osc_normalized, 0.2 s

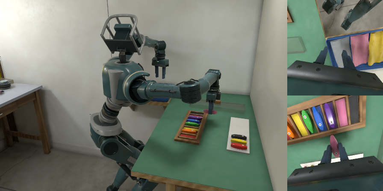R 417 -343 86, 0 -1 -100, 70 72 -1, 22. L 314 88 189, -1 -1 -100, -45 89 0, 45. Base. Camera -375 -1331 658, 34 87 -36, 93 -38 -3

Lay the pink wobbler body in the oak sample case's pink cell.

[-0.075, 0.246, 0.006, -0.008, -0.004, 0.012, 0.65, 0.000, 0.000, 0.000, 0.000, 0.000, 0.000, 0.18, 0.000, 0.000, 0.000]
